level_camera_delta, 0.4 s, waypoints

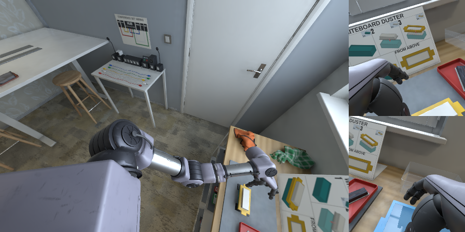R 250 711 -324, 19 92 35, 89 -1 -46, 68, tips 15 5 124, 24 88 125, 5 88 125, -11 41 66, -27 38 60. L 444 722 62, -15 93 -32, -91 0 41, 95, tips 15 8 124, 26 -102 126, 5 -102 125, -11 -40 66, -27 -38 59. Base. Camera 870, 0 79 61, 100 0 0

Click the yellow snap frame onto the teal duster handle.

done
